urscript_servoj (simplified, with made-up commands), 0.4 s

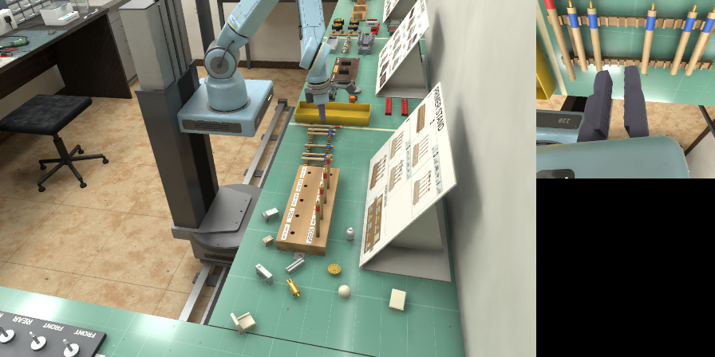R joints -9 36 -54 121 38 52 71, 442 -207 108, 11 4 -99, 28 -96 0, 14. Torso joints 485. Base. Camera 588 -1319 743, -23 76 -61, 97 24 -7
servoj([-0.1652, 0.6298, -0.9378, 2.1112, 0.6713, 0.9107, 1.2429])
rq_move(207)
set_torso([0.485])
set_base([0.000, 0.000, 0.0000])

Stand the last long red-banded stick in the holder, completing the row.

servoj([-0.4266, 0.8634, -1.0413, 2.0086, 0.4566, 1.1378, 1.6953])
set_base([0.000, 0.000, 0.0001])
